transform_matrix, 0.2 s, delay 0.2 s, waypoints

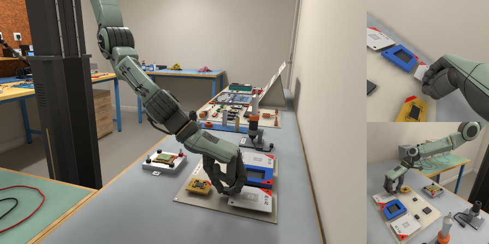R 689 -288 29, 20 1 -98, 98 3 20, 9, tips 19 41 148, 31 69 150, 7 70 149, -13 50 70. Base. Camera 798 -861 381, -35 89 -30, 93 37 0
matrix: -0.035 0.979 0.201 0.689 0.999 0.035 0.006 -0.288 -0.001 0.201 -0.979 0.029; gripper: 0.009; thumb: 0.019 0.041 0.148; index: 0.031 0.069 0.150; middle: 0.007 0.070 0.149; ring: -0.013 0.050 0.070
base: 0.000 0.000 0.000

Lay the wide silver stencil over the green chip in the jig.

matrix: -0.034 0.980 0.195 0.676 0.999 0.035 0.002 -0.282 -0.004 0.195 -0.981 0.059; gripper: 0.000; thumb: 0.020 0.056 0.144; index: 0.030 0.062 0.148; middle: 0.008 0.065 0.147; ring: -0.013 0.051 0.068
